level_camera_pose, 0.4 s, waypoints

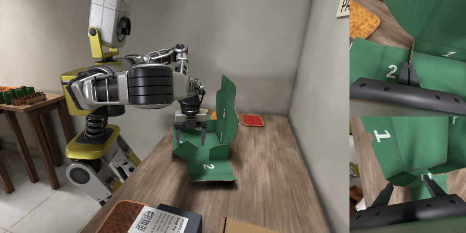R 47 375 644, 0 100 0, 100 0 1, 80. L 130 414 887, 56 83 -1, -2 0 -100, 2. Base. Camera 465, -1 38 92, 100 3 0
R512594411500600500600500501080 L532603472556583499498500400002 B500500500

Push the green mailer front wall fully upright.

R523594411500600500600500501083 L533604472556583499498500400000
